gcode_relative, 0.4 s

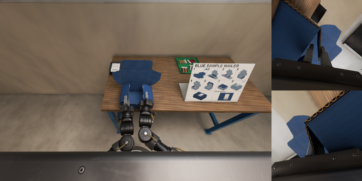R 534 -76 103, 100 -9 -3, 0 39 -92, 2. L 491 63 108, 100 7 -4, 1 39 92, 20. Base. Head 0 54. Camera 123 0 711, 59 0 -81, 0 -100 0

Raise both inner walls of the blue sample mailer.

T1 G91 G1 X0.0 Y0.0 Z0.0 A0.0 B0.0 C0.0 S0.2
T2 G91 G1 X-14.7 Y-3.5 Z1.9 A-4.8 B-4.3 C-7.3 S20.1
